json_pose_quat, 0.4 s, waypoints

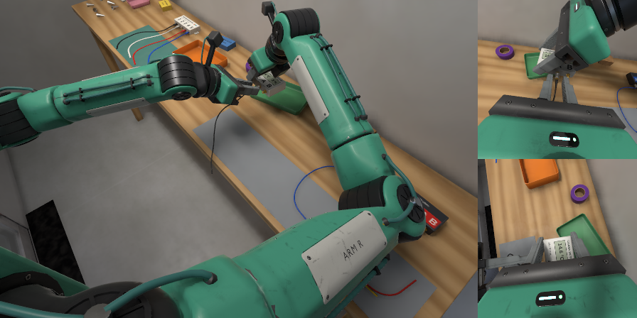R 737 -308 892, 45 37 -81, 65 -76 1, 54. L 669 -290 895, 55 -65 -53, -76 -65 0, 20. Camera 115 -359 1339, 59 13 -80, 13 -99 -7
{"right": {"position": [0.737, -0.308, 0.892], "rotation": [0.102, -0.892, -0.332, -0.290], "gripper": 0.054}, "left": {"position": [0.669, -0.290, 0.895], "rotation": [0.204, 0.796, -0.367, 0.437], "gripper": 0.020}}

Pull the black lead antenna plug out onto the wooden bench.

{"right": {"position": [0.736, -0.308, 0.893], "rotation": [0.102, -0.890, -0.337, -0.290], "gripper": 0.045}, "left": {"position": [0.676, -0.298, 0.888], "rotation": [0.206, 0.796, -0.364, 0.437]}}
